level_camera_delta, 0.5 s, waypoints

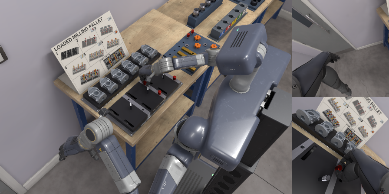R 33 1171 955, 0 100 0, -77 0 64, 6, tips 15 32 124, 16 61 125, 7 45 63, -11 42 56, -22 42 51. L -211 944 413, 7 99 -13, 97 -10 -24, 96, tips 15 12 123, 21 -106 124, 4 -106 125, -13 -107 122, -28 -104 102. Base. Camera 1215, 3 81 59, 100 -3 0

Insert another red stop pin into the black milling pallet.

R501490501500500500508t500494500i500506500m500500500r500500500l501499500 L500500500 B500500500
